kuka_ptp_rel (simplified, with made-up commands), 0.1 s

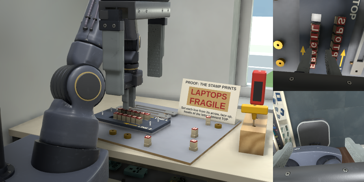R joints -24 11 13 90 -18 92 38, 363 -99 338, 0 0 -100, 0 -100 0, 110. L joints 58 10 -44 109 16 45 62, 17 573 81, 0 0 -100, 15 99 0, 27. Torso joints 529. Base. Camera 553 -505 427, -41 88 -24, 90 43 1

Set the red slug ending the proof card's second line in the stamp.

L: PTP_REL {A1 -3.11, A2 1.33, A3 0.49, A4 -2.00, A5 -0.95, A6 0.77, A7 5.99}
